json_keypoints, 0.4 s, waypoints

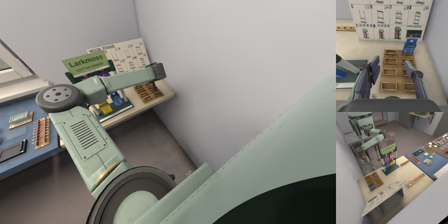R 836 -263 147, 78 3 -63, 4 -100 0, 63. Base. Camera 220 -42 592, 53 -35 -77, -56 -83 0
{"arm": {"points": [742.6, -265.8, 221.9, 834.4, -221.1, 146.5, 837.3, -304.0, 146.6]}, "base": [0.0, 0.0, 0.000]}

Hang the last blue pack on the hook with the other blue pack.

{"arm": {"points": [835.0, -342.4, 169.1, 926.9, -300.7, 92.0, 927.1, -383.6, 92.0]}}
